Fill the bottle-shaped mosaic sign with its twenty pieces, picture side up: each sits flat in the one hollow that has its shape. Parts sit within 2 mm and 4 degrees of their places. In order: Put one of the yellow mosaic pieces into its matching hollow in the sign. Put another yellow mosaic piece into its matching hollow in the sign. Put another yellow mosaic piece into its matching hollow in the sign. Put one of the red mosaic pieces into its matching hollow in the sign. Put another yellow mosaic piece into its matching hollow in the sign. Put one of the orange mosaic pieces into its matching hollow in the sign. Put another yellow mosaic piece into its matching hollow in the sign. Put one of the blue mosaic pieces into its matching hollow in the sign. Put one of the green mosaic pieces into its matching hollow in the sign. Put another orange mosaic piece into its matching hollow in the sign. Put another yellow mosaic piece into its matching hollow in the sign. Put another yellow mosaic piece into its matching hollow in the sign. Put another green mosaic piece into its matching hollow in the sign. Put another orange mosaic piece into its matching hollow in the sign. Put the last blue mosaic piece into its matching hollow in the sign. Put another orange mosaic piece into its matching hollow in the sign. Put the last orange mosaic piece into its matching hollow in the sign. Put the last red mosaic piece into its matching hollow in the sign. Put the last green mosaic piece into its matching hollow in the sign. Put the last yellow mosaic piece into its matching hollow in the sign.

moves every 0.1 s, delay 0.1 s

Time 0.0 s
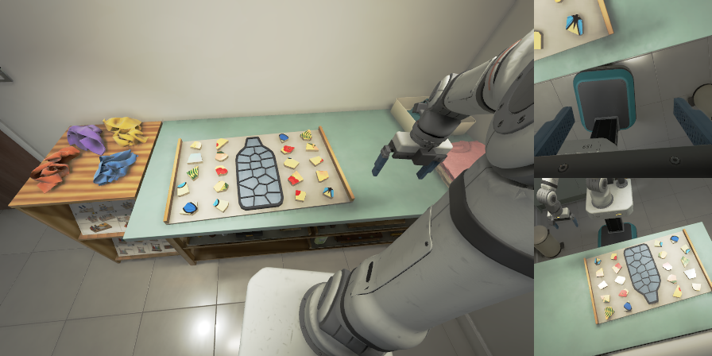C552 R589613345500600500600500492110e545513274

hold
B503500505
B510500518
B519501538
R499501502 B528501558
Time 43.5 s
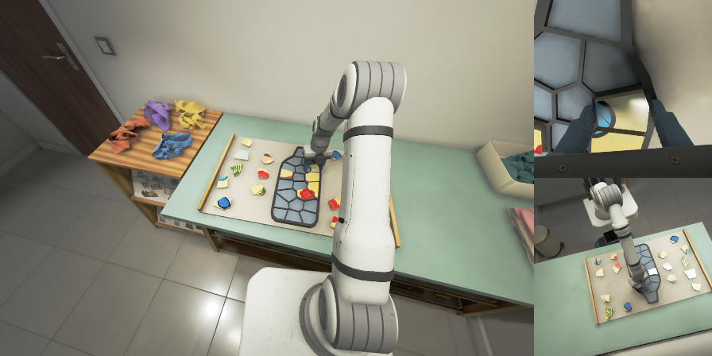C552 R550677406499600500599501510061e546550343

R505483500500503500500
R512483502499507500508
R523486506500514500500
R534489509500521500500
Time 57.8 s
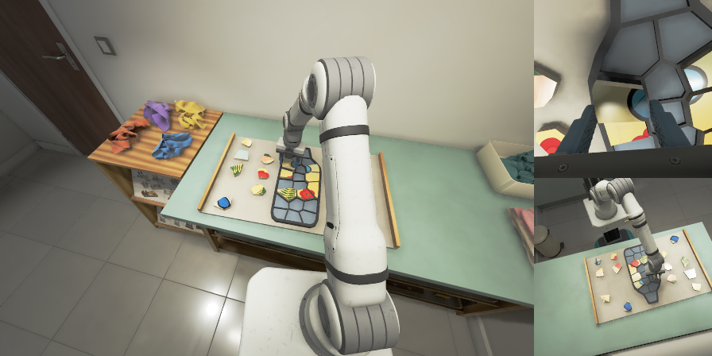C552 R523673406500600501595501468058e531548341

R500504500
R500508500
R500509500
R500508500
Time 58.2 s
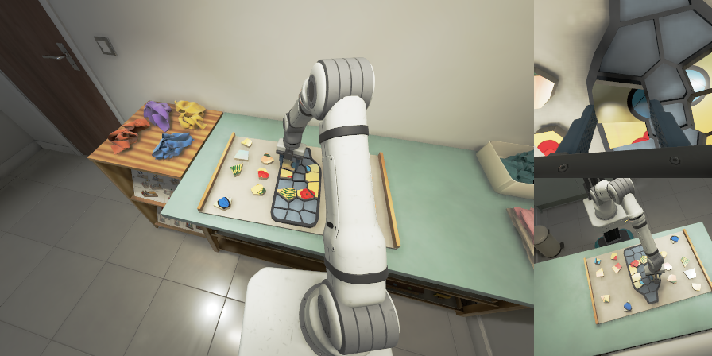C552 R523675406500600501595501468058e531549342

R499506500
R499504500
R500503500
R500502500500500500514
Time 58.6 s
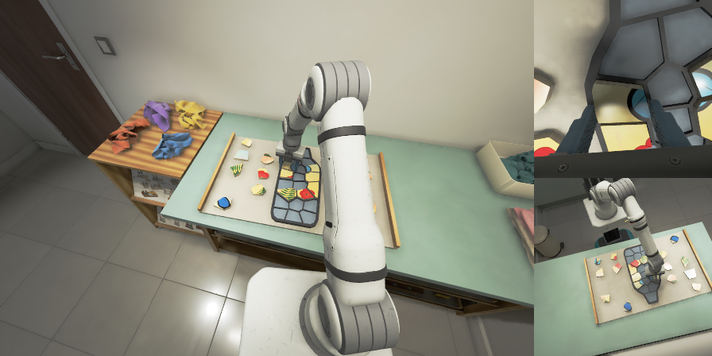C552 R522678406500600501595501468058e531550343

R500500500500500500506
hold
hold
hold
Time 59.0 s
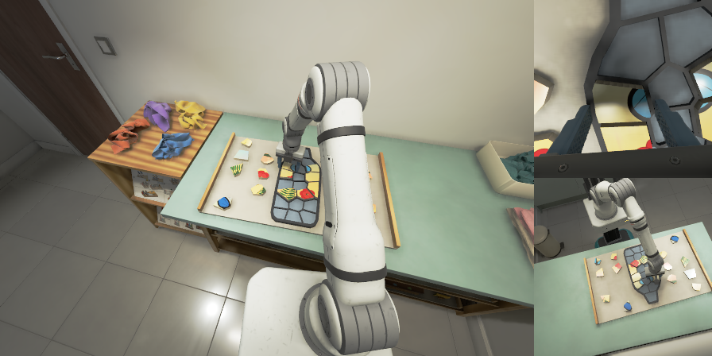C552 R522678406500600501595501468064e531551343

hold
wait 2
R500493500
R500486500500501500500
R497483501500503500500
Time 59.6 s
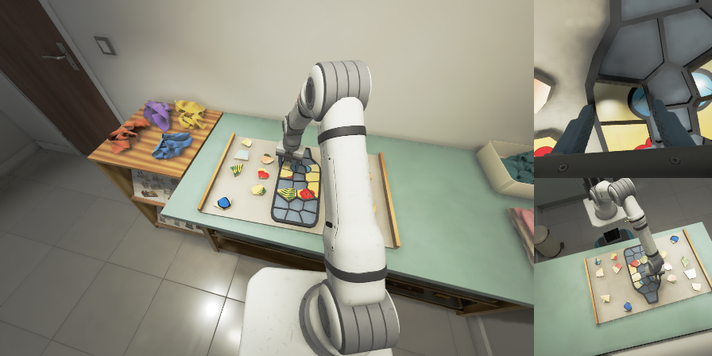C552 R522675406500600501595501467064e531549342

R492484503500506500503
R483486507500512500500
R475489510499519500500
R466493514499526500500
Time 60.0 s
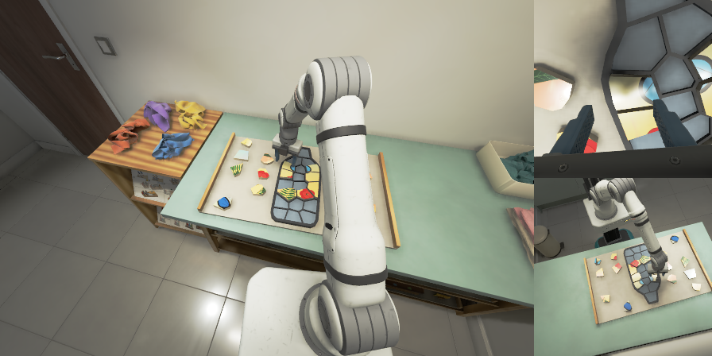C552 R516669409500600500587500451067e528548341

R460496517500531500500
R457498518501533500500
R457499518500534500500
R457500518500534501500
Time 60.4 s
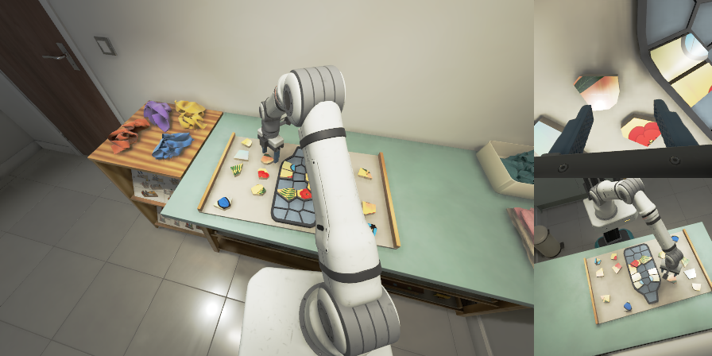C552 R498668417501600500554500416067e518555344

R456500519500533501500
R456501518500533500500
R458504518501533500500
R464507515501528501500
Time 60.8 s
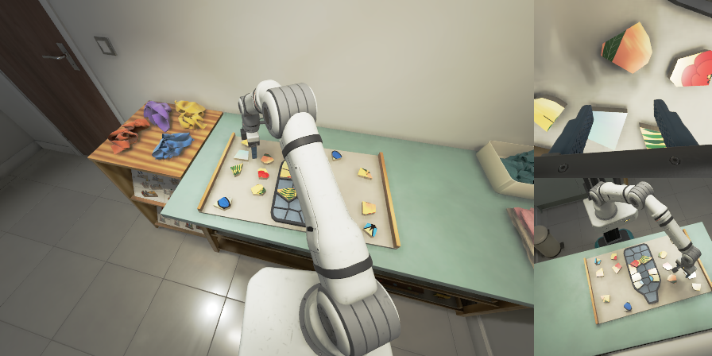C552 R479669424501600500507499400067e509566348

R472508512500522501500
R482508508500515500500
R489508505501509500500
R495504502
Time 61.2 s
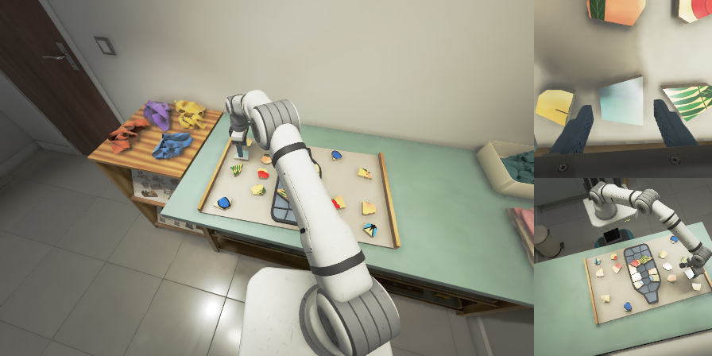C552 R470673428500600500482500402067e504575351

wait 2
R500499500500500500500
hold
R500501500
R500506500
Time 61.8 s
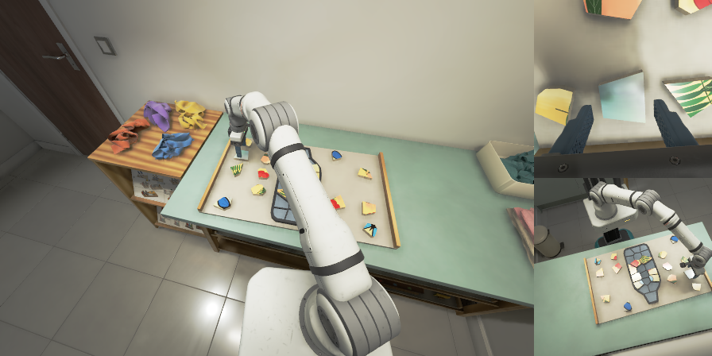C552 R469673428500600500482500402067e504576351

R500512500
R500514500
R500513500
R500510500
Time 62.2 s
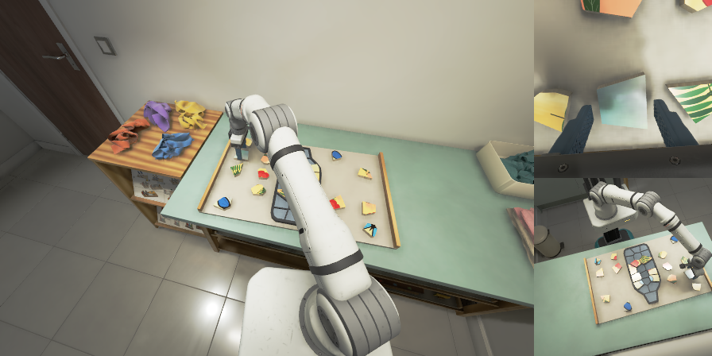C552 R469678429500600500482500402067e503579352

R500507500
R500504500
hold
hold
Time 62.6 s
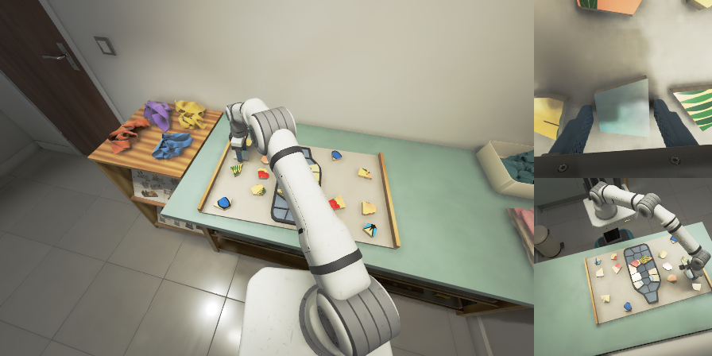C552 R469681429500600500482500402067e503580352

R500500499500500501471
hold
hold
hold
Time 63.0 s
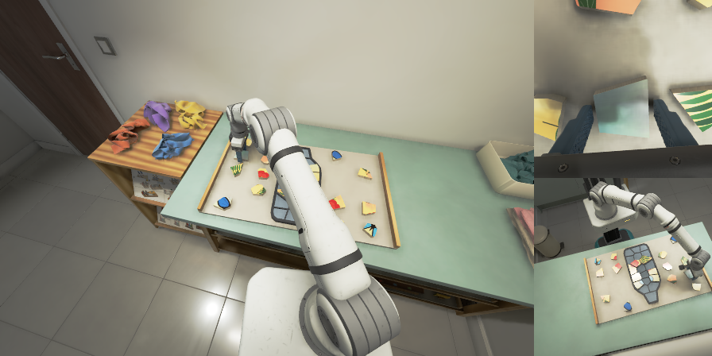C552 R469681428499600500482500402058e503580352

R500500500
hold
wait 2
R500492500
R501484500
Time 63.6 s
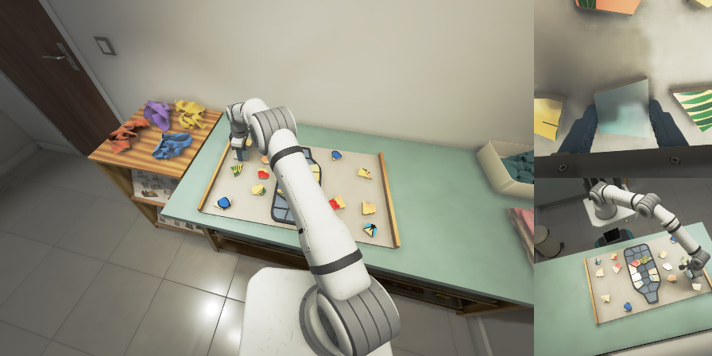C552 R469680428499600500482500402055e503579352

R505479500
R512479500
R523482501
R533486501
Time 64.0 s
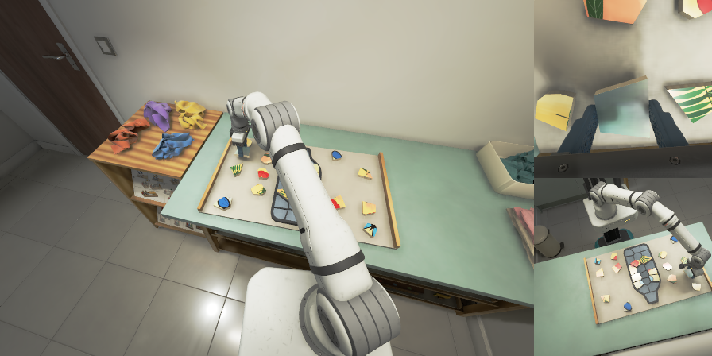C552 R473672429499600500482500402055e507573351

R545491502
R555495503
R559497503
R559498502
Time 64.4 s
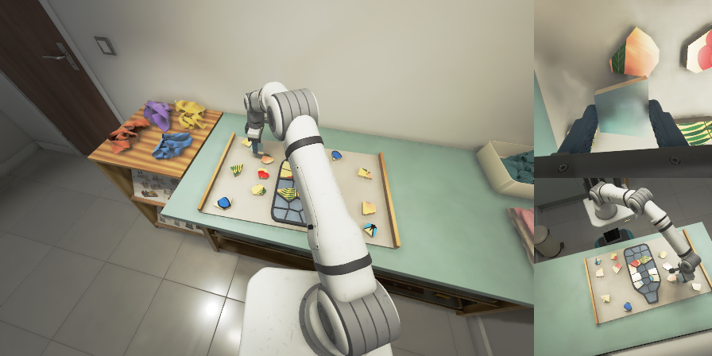C552 R493669430499600500482500402055e518566351

R558499502
R558500503
R559501503
R557503502
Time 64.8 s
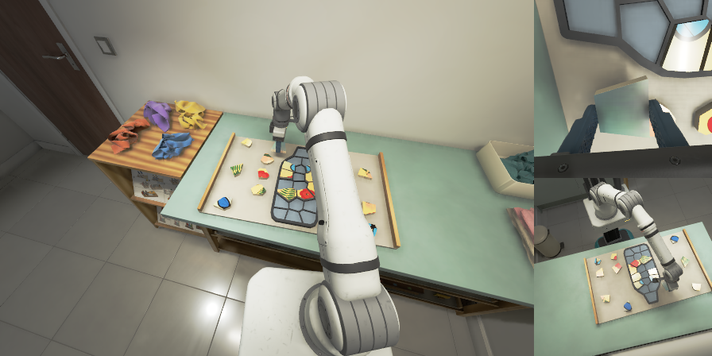C552 R519669431499600500482500402055e532563352

R549505502
R538507501500501499500
R525508501
R515506501
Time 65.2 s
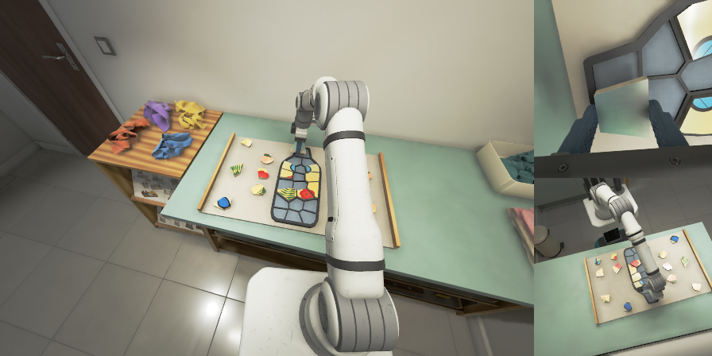C552 R538672432499600500481500402055e540564353

R507503501
hold
hold
hold
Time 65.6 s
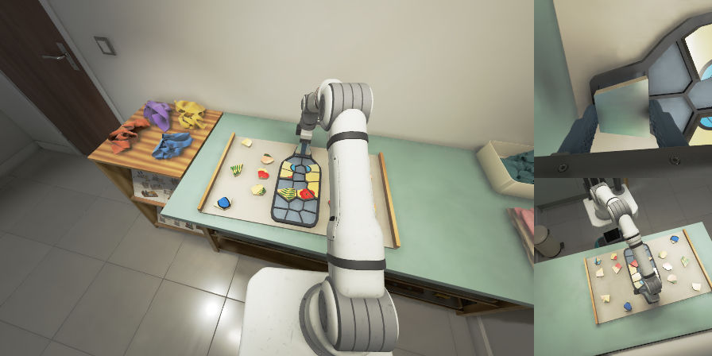C552 R541673433500600500481500402055e541565353

R500503499
R500508500
R500510500
R500509500
R500506499
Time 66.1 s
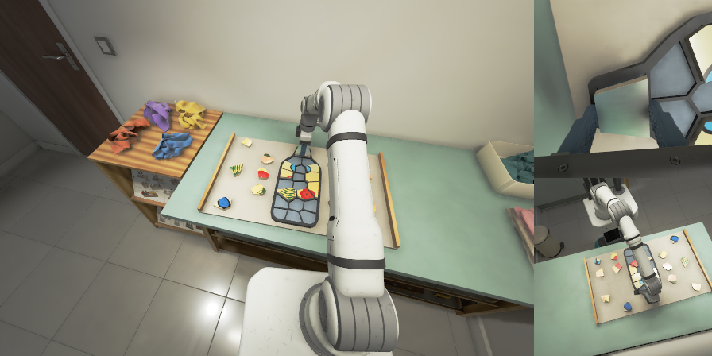C552 R541676433500600500481500402055e541567354

R500504500
hold
R500501500500500501514
R500500500500500501505
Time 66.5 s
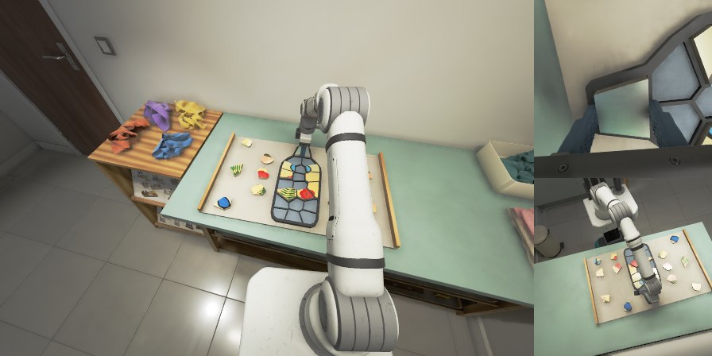C552 R541678433500600500481500402055e542568355

R500500500
hold
hold
hold
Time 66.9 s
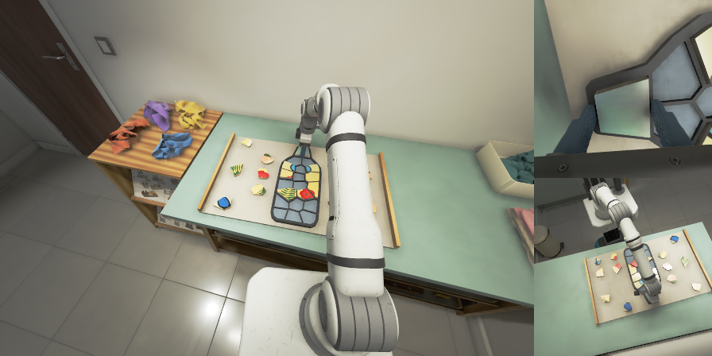C552 R541678433499600500481500402060e542568355

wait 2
R500493499
R501486499
R504482499500498499500
R510483499500496499504
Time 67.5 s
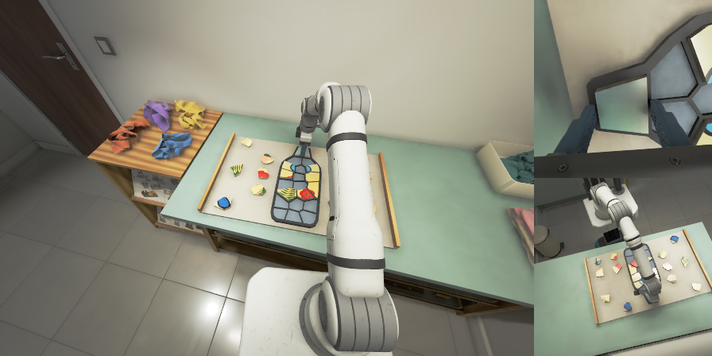C552 R541675433499600500481500402060e542565353

R519486499500493500500
R529489498500490500500
R539493497500487500500
R547496496500484500500
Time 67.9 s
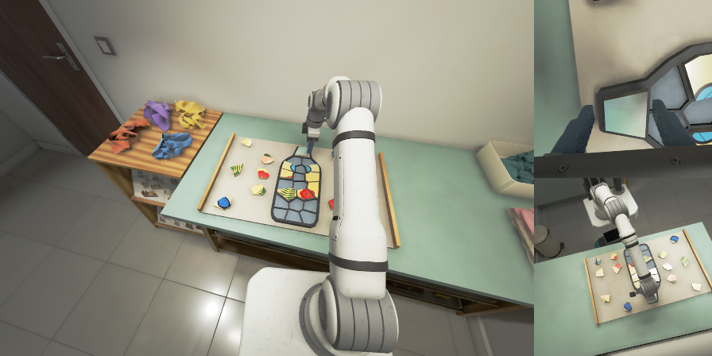C552 R551669432500600500494500400064e548563352

R551499496500482500500
R550503496500482500500
R542507496500485500500
R533509497500488499500
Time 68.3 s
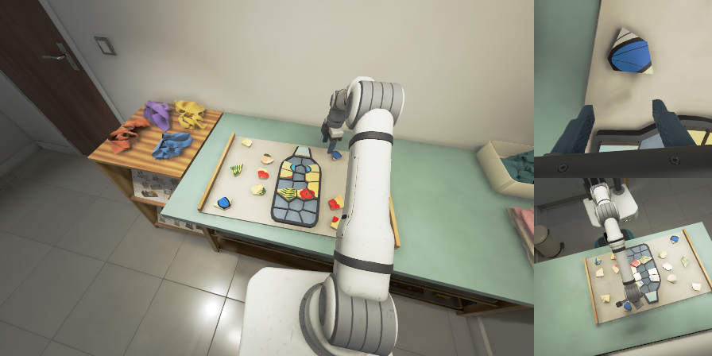C552 R572670431499600500519500402064e559565351

R522508499500492499500
R513507499500496500500
R506504499500498500500
hold
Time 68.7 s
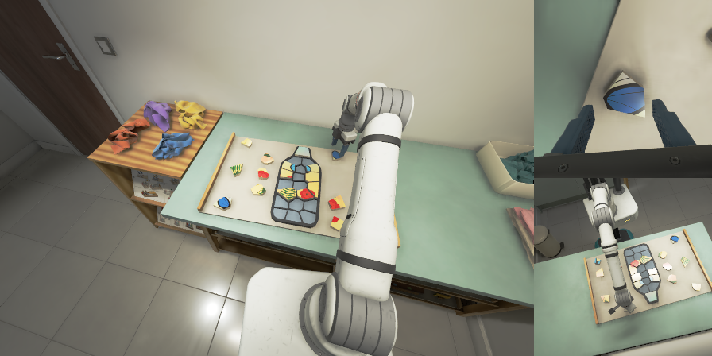C552 R581673430499600500530500404064e563567351

hold
hold
R499506500
R499513500
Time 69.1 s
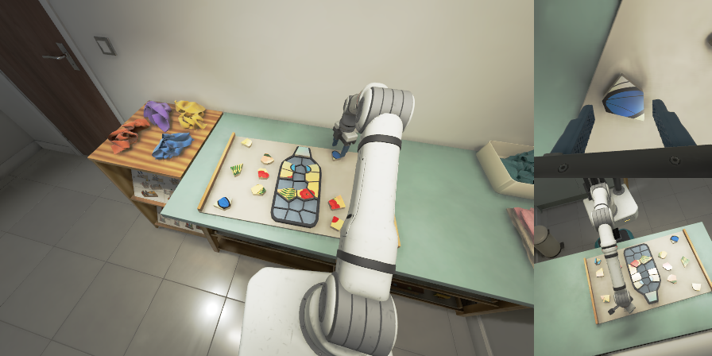C552 R581674430499600500530500405064e563568352

R500515500
R500513500
R500509500
R500506500
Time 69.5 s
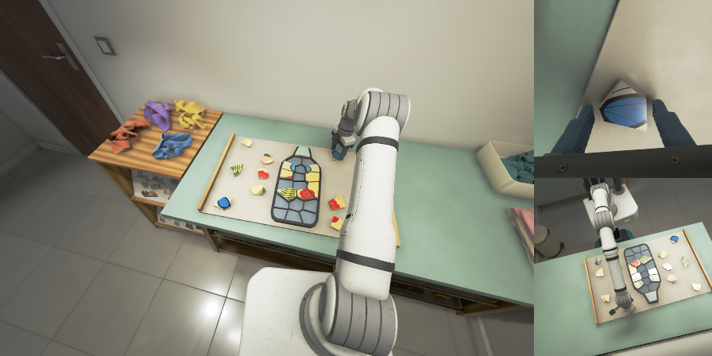C552 R581680430499600500530500405064e563571353

R500504500
R500503500
hold
hold
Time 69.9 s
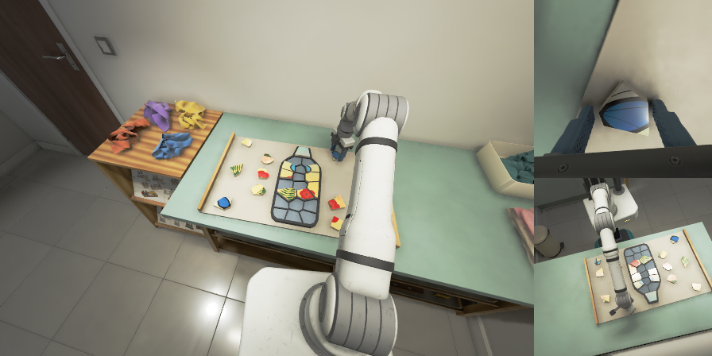C552 R581681430499600500530500405064e563572354

R500499499500500500471
hold
R500500500
hold
hold
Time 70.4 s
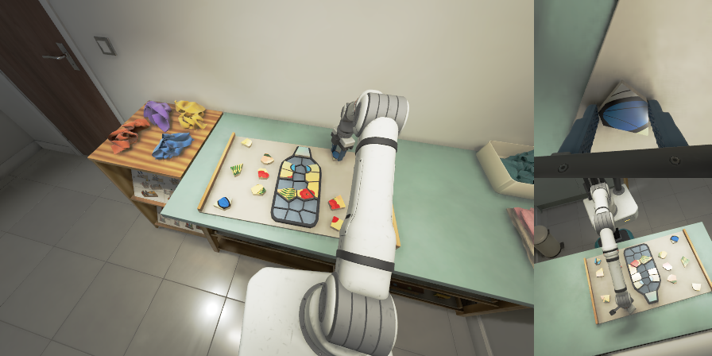C552 R581681430499600500530500405052e563572354

hold
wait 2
R500492500
R499484500
R498479499500497500500
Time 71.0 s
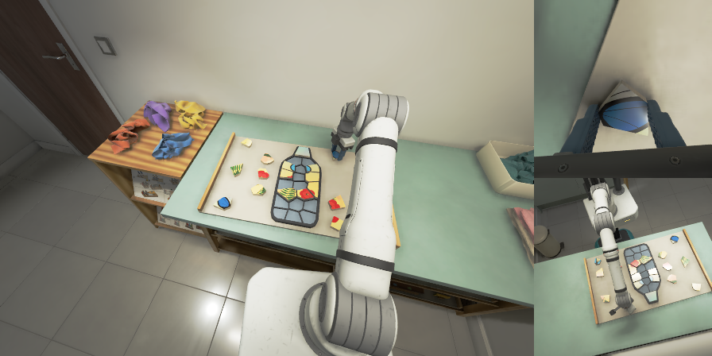C552 R581679430499600500530500405052e563570353

R495479498500493500500
R490483496500486500500
R486486494500480500500
R481491493500472500500
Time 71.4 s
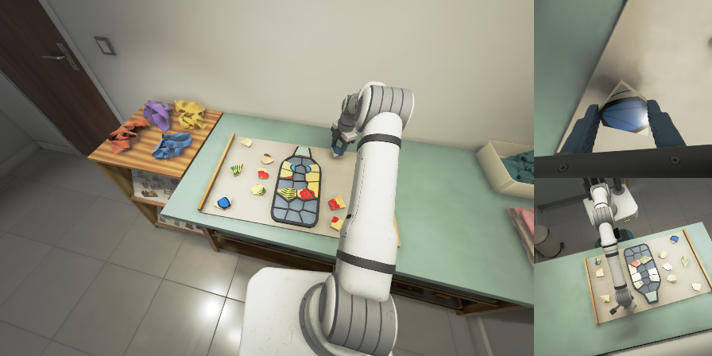C552 R578671429499600500544501410052e560563350

R477494492499466500500
R475498491499464500500
R474499491500464500500
R475500490500464500500
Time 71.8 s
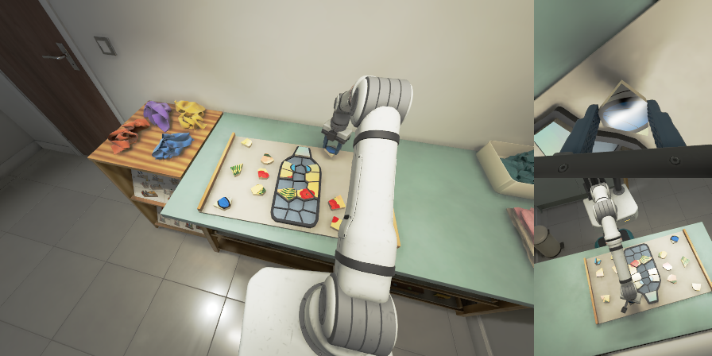C552 R568669425500600500582500443052e555558348

R475499491500463500500
R475499491500463501500
R475499491500464501500
R475501490500464500500
